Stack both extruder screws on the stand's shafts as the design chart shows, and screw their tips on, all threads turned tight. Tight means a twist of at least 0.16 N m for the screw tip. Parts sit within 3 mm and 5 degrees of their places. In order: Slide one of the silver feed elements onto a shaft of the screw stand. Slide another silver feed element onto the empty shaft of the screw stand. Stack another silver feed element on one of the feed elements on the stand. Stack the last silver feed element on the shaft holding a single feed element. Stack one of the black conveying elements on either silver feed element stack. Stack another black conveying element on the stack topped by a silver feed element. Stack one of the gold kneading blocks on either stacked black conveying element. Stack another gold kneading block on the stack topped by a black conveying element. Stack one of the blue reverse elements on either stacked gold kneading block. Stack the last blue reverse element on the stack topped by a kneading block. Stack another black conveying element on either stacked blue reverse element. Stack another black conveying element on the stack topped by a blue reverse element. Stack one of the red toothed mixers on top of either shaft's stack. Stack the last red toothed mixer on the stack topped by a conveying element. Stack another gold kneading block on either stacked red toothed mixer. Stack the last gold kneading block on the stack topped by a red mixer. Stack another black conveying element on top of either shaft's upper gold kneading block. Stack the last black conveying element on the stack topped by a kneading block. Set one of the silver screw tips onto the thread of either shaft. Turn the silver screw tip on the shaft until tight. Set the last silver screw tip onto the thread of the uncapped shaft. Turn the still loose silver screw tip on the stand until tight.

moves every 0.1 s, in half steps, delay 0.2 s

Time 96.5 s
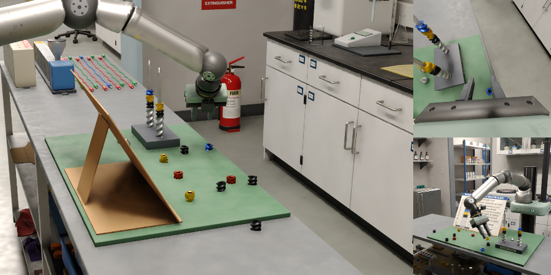C519 R501642713493576565599500510035e424558667

R513520490504512499500
R505504496502504499500
hold
hold
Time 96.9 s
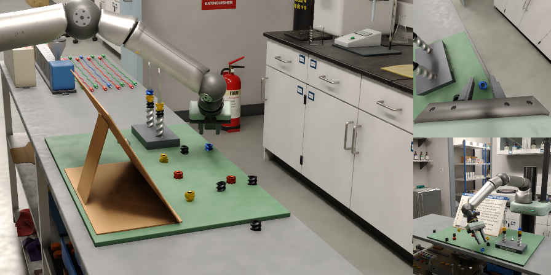C519 R505647711500573568600500500035e425562665

R498512501
R498524501
R498534501
R499538498
